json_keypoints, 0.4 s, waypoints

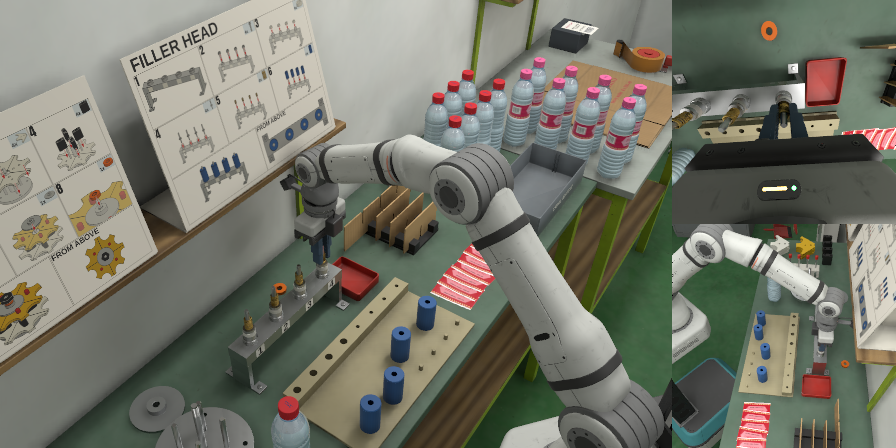R 342 -575 152, 0 0 -100, -79 -61 0, 15. Base. Camera 589 449 1084, -21 -75 -63, -96 27 -1
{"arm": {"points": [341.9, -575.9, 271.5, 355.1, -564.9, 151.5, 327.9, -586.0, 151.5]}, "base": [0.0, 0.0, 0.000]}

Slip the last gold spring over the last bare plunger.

{"arm": {"points": [342.0, -576.1, 270.3, 361.5, -560.1, 150.3, 321.6, -591.0, 150.3]}, "base": [0.1, 0.0, 0.000]}
